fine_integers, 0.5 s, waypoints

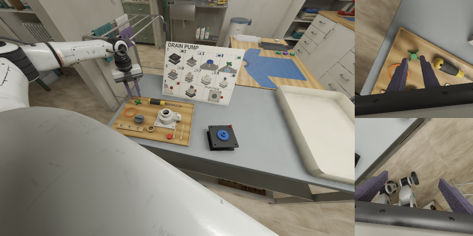R 320 -320 266, 0 0 -100, -50 -86 -1, 128. L 444 515 68, 0 0 -100, 84 -54 0, 31. Base. Head 32 52. Camera 133 40 526, 52 32 -79, 53 -85 0
32042,-31977,26589,-30272,8193,-23,12800,44397,51540,6767,27530,15083,-70,3059,0,0,0,5577,9137

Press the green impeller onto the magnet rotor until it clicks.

32046,-32003,26577,-30275,8193,-15,12800,44449,51615,5941,27472,15181,43,4159,1,-1,0,5570,9136
